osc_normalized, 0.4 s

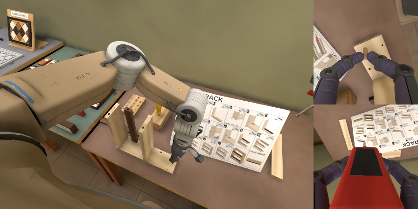R 461 -149 508, 24 1 -97, 10 99 4, 34, tips 0 -27 145, 0 24 146. L 348 97 111, 0 0 -100, -96 28 0, 3, tips 0 10 146, 0 -10 147. Base. Camera 86 42 713, 57 35 -74, 52 -86 0

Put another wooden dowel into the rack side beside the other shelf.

[0.000, -0.018, -0.006, 0.004, 0.001, 0.000, 0.69, 0.000, 0.000, 0.000, 0.000, 0.000, 0.000, 0.000, -0.012, 0.001, 0.004, -0.002, 0.000, 1.00, 0.000, 0.000, 0.000, 0.000, 0.000, 0.000, -0.215, -0.176, 0.200]
